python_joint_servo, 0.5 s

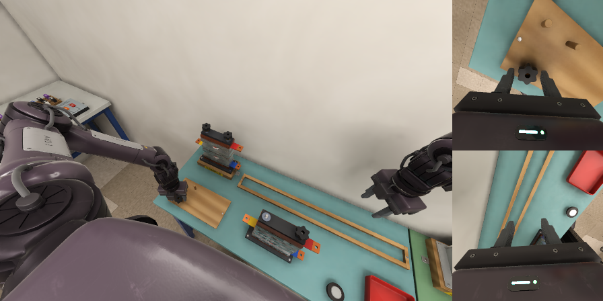R joints 112 42 -127 93 -67 15 19, 519 -259 265, 0 0 -100, -87 -50 0, 52. L joints 74 75 -127 103 -39 -14 -40, 306 390 33, 0 0 -100, 46 -89 0, 51. Torso joints 873. Base. Camera 123 38 779, 56 31 -77, 48 -88 0
right.servo_j([1.954, 0.736, -2.217, 1.629, -1.169, 0.257, 0.334])
right.gripper.move(0.052)
left.servo_j([1.286, 1.302, -2.208, 1.795, -0.679, -0.248, -0.698])
left.gripper.move(0.051)
torso.move(0.873)
base.move(0.000, 0.000, 0.000)

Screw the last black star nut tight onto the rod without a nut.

left.servo_j([1.285, 1.304, -2.208, 1.798, -0.676, -0.253, -0.699])
left.gripper.move(0.000)
